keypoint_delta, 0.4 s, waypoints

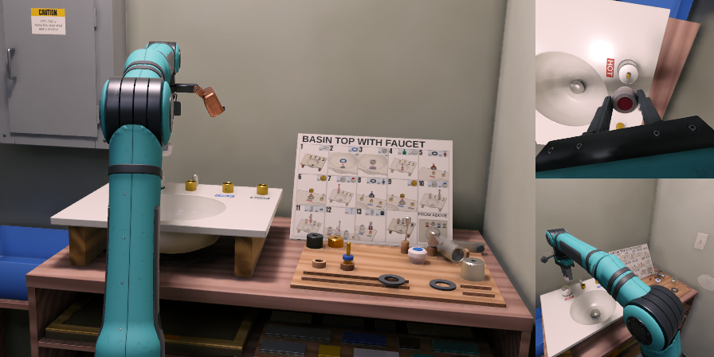R -268 268 1628, 0 100 0, -23 0 97, 42. Base. Camera 1328, 1 21 98, 100 -3 0

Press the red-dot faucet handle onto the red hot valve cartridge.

R474516507496501510501501492 B500499500
